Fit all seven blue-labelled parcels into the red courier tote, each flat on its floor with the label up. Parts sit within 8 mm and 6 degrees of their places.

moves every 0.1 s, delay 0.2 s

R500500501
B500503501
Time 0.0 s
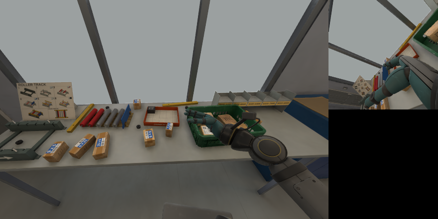C537 R522562325403486517511537592081t513490603i518589604m503590605e588581220

B500512504
B500524508
B501537512
B501548516
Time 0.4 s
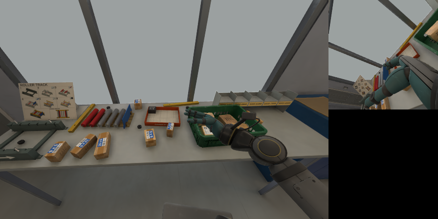C537 R519562325402485517510537592081t513490603i518589604m503590605e585581221

B501557519
B500564522
B500568523
B500570523
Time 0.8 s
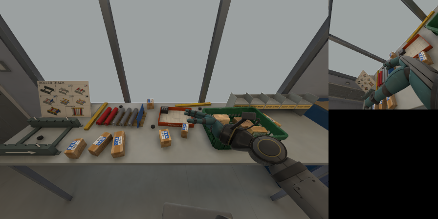C537 R517563323403486517511537592081t513490603i518589604m503590605e586582217

B500569523
B500566522
B501561521
B501554518
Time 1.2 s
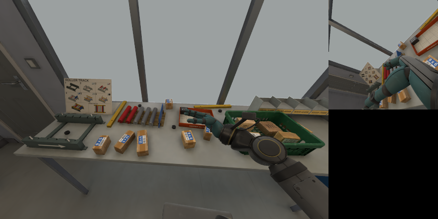C536 R514560326402486516510537592081t513490603i518589604m503590605e582579222

B501544515
B500533511
B500521507
hold
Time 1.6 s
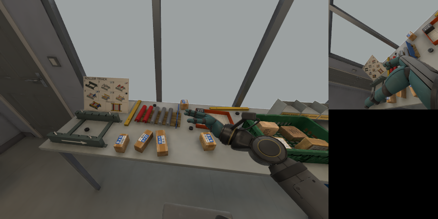C537 R517562324402486517511537592081t513490603i518589604m503590605e583581219

hold
hold
hold
hold
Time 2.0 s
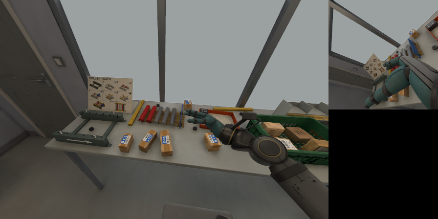C536 R522561325403486519512537592081t513490603i518589604m503590605e585580219

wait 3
Rt500497499i500504498m500502499
Rt500490495i500512494m500508496
Rt498484491i500518489m500515491
Rt500483488i500518487m500517488
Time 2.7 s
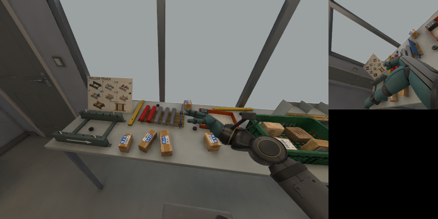C536 R521561325403486519512537592081t513486602i518591603m503592604e585580219

Rt500488490i500513489
Ri500507492m500508493
Ri500503496
hold
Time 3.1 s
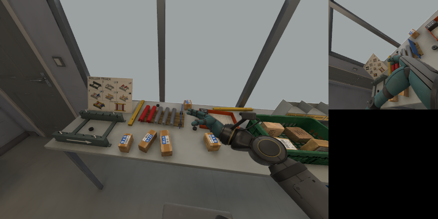C536 R521561325403486519512537592081t512470591i518608592m503608593e585580219

hold
R500500502499500499500
R498502504498499498500
R496504507496499496500
R494506511493498494500
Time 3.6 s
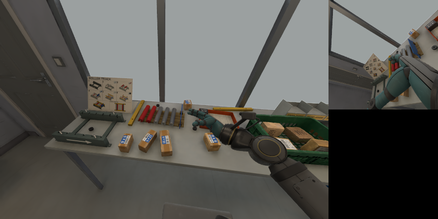C536 R521561326403487519512537592081t512469589i518610589m503611590e585580219

R492509515490498491500e489476515
R490512519487498487500e485470520
R487516523484498484500e480465525
R485520525482499482500e474462530
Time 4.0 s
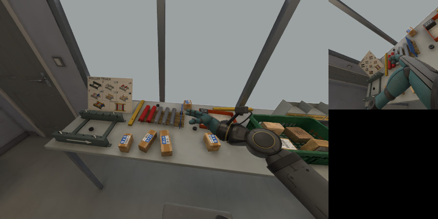C536 R518564329402497517514545588081t512469589i518610589m503611590e582573223

R484525527479500479500e468461535
R483529529478501477500e462461539
R483533530476503474500e456463544
R483537530475504472500e450467547
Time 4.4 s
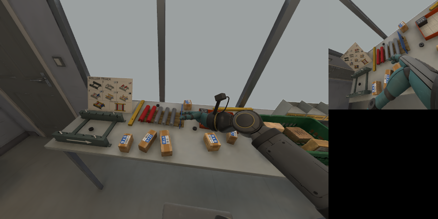C536 R514572337403521514524558577081t512469589i518610589m503611590e573561234

R484540528475506469500e445473550
R485541527476508467500e441479551
R486541525477510466500
R487541524479512465500
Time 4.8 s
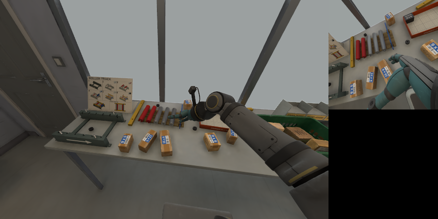C536 R509585346416554509548566558081t512469589i518610589m503611590e556551249

R488541521482514465500
R489539519485514465500
R489536516488514466500
R489533513490513467500
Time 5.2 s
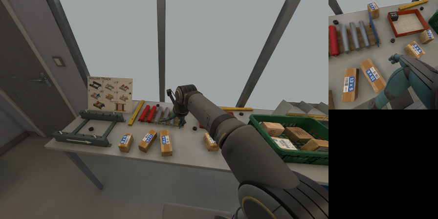C536 R506599353444583503578552536081t512469589i518610589m503611590e537550265

R490530511493512469500
R490527508495511472500
R491523506497510476500
R492519504499508479500
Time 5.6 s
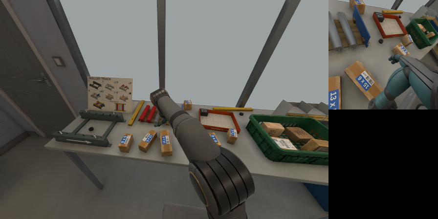C537 R504609356472596500594527521081t512469589i518610589m503611590e525555274

R494515503500506483500
R496511502500504487500
R498507502500503492500
R500503501
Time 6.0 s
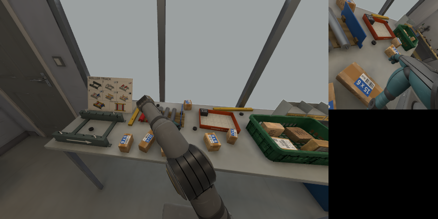C537 R501615357497600500599503512081t512469589i518610589m503611590e512563281

hold
hold
hold
hold
hold
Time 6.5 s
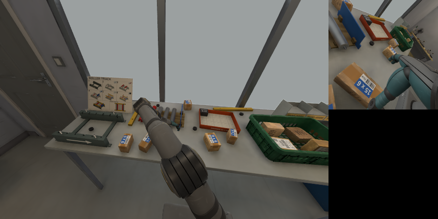C537 R501616358500600500599500510081t512469589i518610589m503611590e511565282

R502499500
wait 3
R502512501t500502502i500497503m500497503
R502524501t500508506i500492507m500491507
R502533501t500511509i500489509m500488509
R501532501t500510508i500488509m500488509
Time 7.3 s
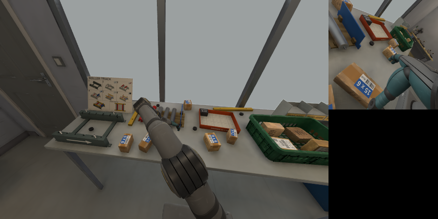C537 R502616358500600500599500511081t512469590i518609590m503610591e511565282

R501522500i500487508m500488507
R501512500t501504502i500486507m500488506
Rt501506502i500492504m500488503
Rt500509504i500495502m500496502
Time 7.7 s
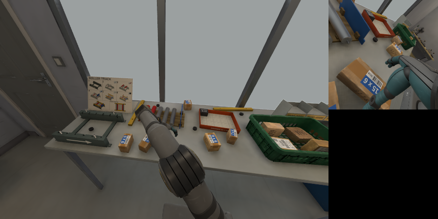C537 R502627358500600500599500510081t512481599i518594602m503595603e509566283

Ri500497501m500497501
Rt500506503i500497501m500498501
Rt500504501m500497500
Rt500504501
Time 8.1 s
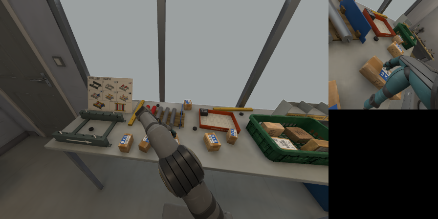C537 R502628358500600500599500510081t513489603i518586605m503587605e509566283

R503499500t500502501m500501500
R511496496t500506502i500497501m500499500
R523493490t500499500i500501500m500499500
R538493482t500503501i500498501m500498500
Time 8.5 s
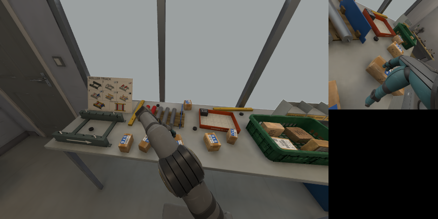C537 R502628358500600500599500510080t513493604i518585606m503585605e510566282

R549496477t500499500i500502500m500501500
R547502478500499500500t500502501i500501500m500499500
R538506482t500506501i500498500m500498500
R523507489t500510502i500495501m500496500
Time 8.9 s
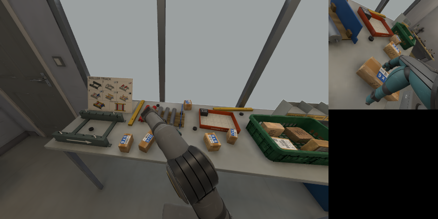C537 R511626353500600500599500511077t513495605i518584606m503584605e515560278

R511504495500500500500t500498500i500501500m500501500
hold
Rm500503500
R501500500
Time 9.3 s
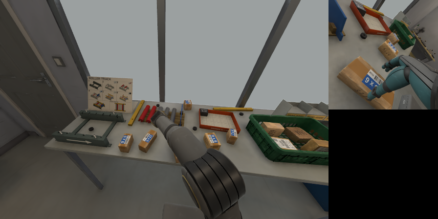C536 R520628349500600500599500511071t513499606i518583606m503583605e521556273

hold
R501504500t500503500i500498500m500496500
R501512500500499500500
R501519500500498500500i500497500m500497500
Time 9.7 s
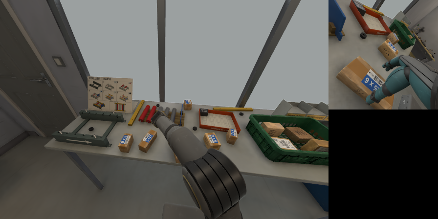C537 R521628349500600500599500511078t512494605i518585606m503584605e521556273

R501523500t500501500i501500500
R501520501t500506501i500497501m500498500
Rt500499500i500500499m500500499
R501506500t500503500i500499500m500499500
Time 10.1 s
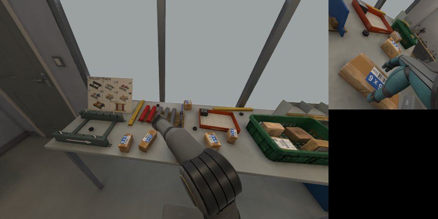C537 R521634349500600500599500513070t513499605i518582606m503581605e520557274

Rt500506500i500497500m500498500
R501500500t500501499i500498499m500495500
Rt500501499i500497499m500495500
Rt500496499i500497499m500495500
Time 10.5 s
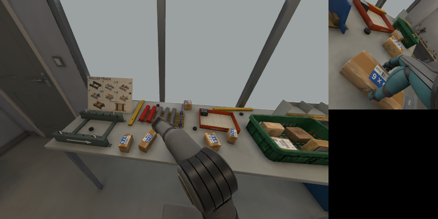C537 R521636349500600500599500513063t513503605i518579606m504578605e519557275

Rt500496500i500494500m500499500
Ri500493500m500501500
Ri500493500
Rt500504500i500499500m500499500
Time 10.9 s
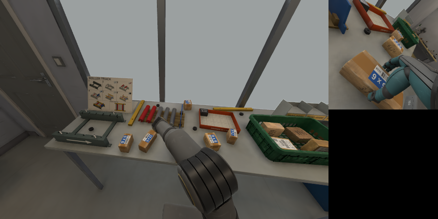C537 R521636349500600500599500513063t513499604i518573605m504575605e519557275

Rt500509501i500498501m500497500
Rt501513501i500495501m500495500
Ri500493500
Ri500491499
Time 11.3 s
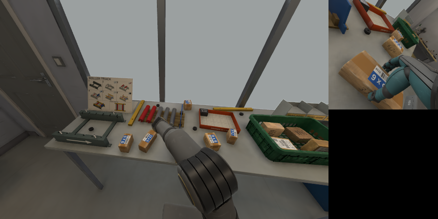C537 R521636349500600500599500513058t513502605i518572606m504573605e519557275

Rt500509500m500497500
Rt500510500
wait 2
R501491500
R501481500
R501464501
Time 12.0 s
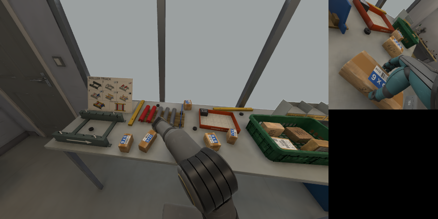C537 R521636349500600500599500513057t512502605i518571605m504572605e519557275

R503452504501499500500
R507445516504495500500
R512443529507491499500
R517446541510487498500
